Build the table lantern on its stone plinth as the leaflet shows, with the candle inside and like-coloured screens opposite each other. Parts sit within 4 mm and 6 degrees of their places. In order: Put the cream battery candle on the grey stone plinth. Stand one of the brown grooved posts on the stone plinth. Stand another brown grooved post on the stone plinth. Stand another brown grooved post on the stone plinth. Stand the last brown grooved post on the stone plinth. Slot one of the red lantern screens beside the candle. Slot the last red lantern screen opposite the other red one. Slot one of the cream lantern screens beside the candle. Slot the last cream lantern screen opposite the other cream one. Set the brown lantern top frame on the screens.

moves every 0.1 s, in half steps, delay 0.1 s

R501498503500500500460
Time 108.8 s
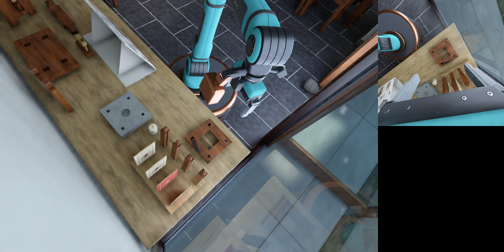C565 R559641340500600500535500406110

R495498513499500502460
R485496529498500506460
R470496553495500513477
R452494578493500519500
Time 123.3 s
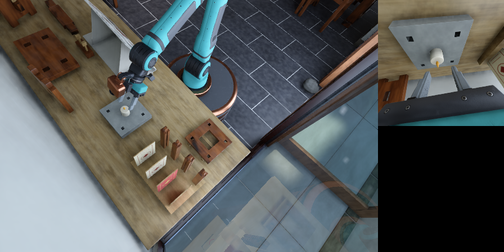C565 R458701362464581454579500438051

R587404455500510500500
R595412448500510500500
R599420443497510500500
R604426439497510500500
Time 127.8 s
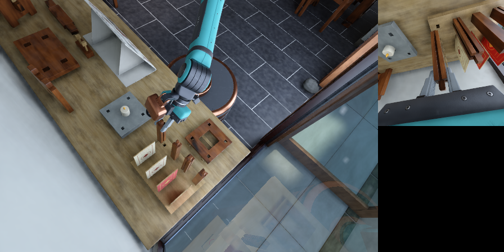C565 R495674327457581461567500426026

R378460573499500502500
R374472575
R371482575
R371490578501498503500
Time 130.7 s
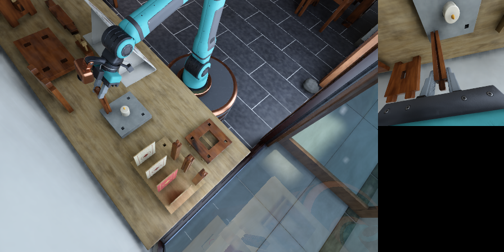C565 R434684362457581460568500427026

hold
hold
hold
hold
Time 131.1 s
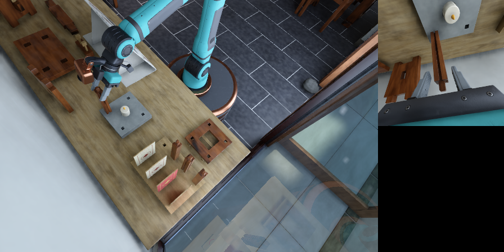C565 R434684362457581460568500427051

hold
R504480505
R507460507
R512434511
R518420510
R536420500
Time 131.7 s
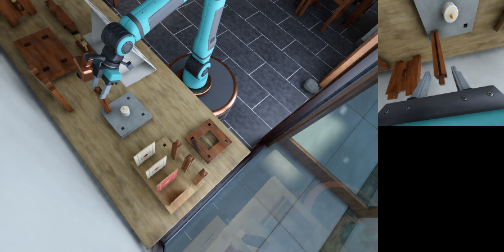C565 R435680363457581460568500427051

R561428486
R590446467
R609460453
R621474442
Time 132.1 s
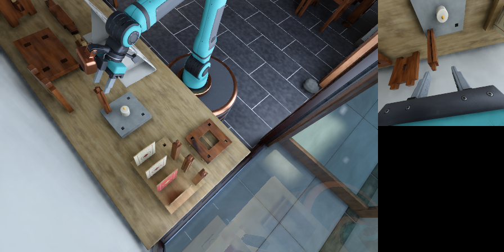C565 R443669361457581460568500427051

R626484438
R630490436
R630496433500502500500
R630500433
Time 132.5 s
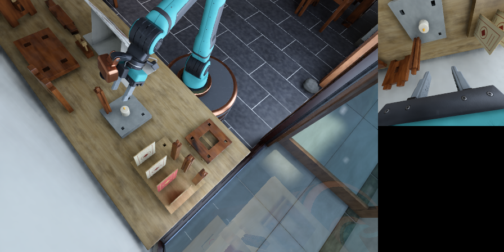C565 R462666351457581460568500427051

R629502430
R629506432
R627508431
R627512430
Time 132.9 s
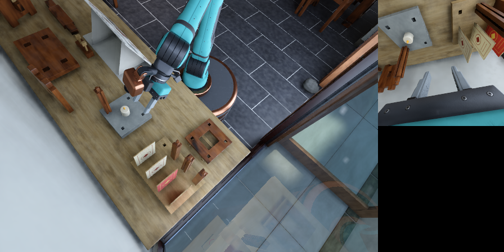C565 R482666340456581461567501426051

R627514428
R625516427498500499500
R621518429
R609524433
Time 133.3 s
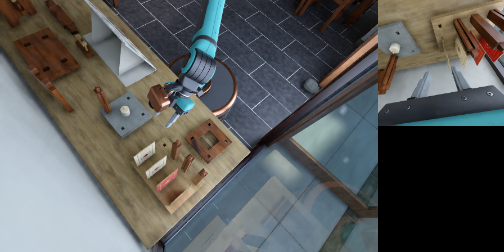C565 R501668329456581461567501426051

R590526439
R559526453
R534524467
R514516483
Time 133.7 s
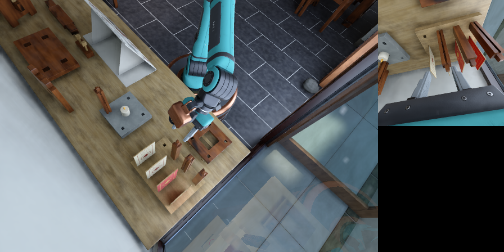C565 R515672320456581461567500426051

hold
hold
hold
hold
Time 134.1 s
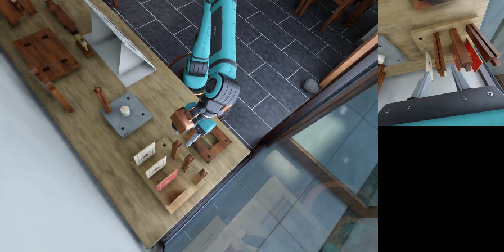C565 R518675316456581460567500426051

R493512496
R486526488
R479542481
R474546478
R477542480
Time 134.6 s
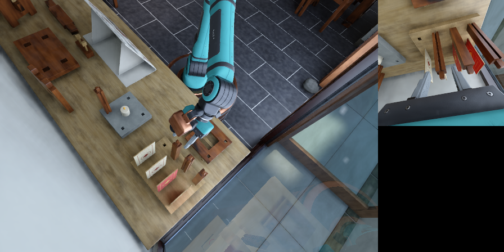C565 R516678314457581460567500426051

R483534486
R490520493
hold
hold
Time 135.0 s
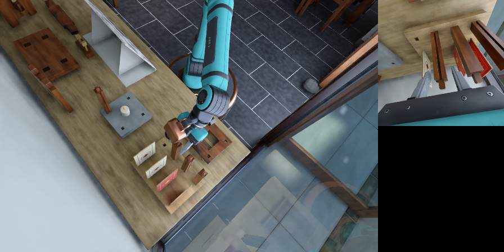C565 R513684312457581460567500426051

R499498502500502500460
R501496503500502500460
R501496503500500500460
hold
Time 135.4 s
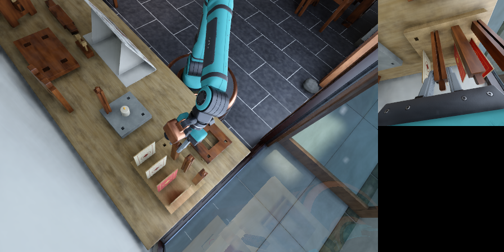C565 R512685311456581461567500426026

hold
hold
R502480501
R501462503
R496446509
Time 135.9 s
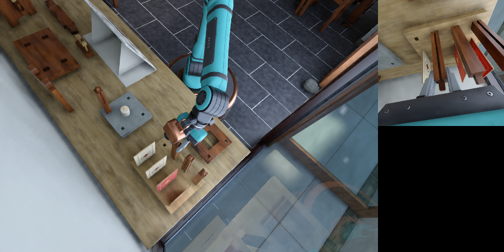C565 R512685311457581461567500426026

R487442520
R465446546
R439454570
R414464587
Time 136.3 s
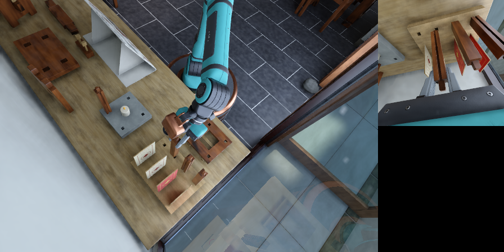C565 R510677314457581461567500426026

R395472594
R383480590
R374486585
R367490575
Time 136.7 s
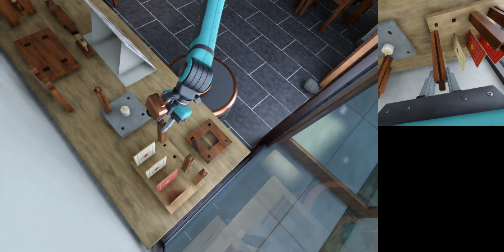C565 R495672327457581460567499426026

R362494567499498502500
R357500556
R357506544
R371514531
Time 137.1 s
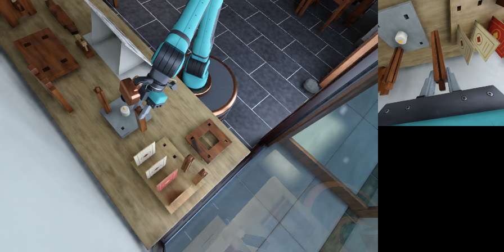C565 R474672338457581460568499427026

R390522520502500501500
R426528510
R459528506
R483522503
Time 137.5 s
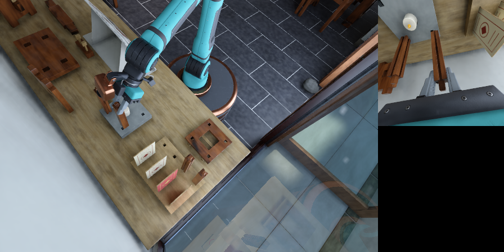C565 R455675341457581460568500427026

R495512504
hold
hold
hold
